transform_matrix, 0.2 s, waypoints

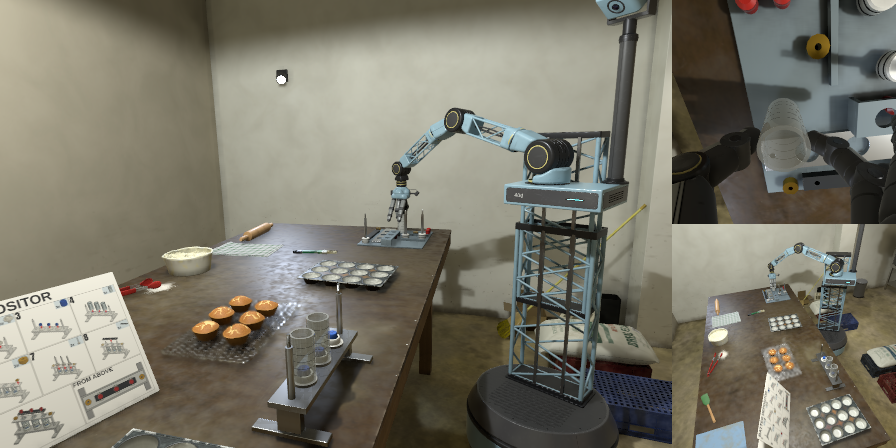R -85 -857 98, 0 1 -100, 95 30 0, 44, tips 0 -35 175, 30 113 166, 0 32 178, -30 113 167. Base. Camera 1834 721 566, -65 -73 -20, -74 67 -3
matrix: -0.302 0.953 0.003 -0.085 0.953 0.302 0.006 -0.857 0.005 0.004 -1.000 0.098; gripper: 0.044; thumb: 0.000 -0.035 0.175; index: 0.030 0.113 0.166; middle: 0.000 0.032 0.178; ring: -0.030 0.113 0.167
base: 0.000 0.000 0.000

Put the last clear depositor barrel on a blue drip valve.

matrix: -0.302 0.953 0.003 -0.079 0.953 0.302 0.005 -0.854 0.004 0.004 -1.000 0.125; gripper: 0.028; thumb: 0.000 -0.012 0.168; index: 0.030 0.105 0.171; middle: 0.000 -0.001 0.166; ring: -0.030 0.108 0.170
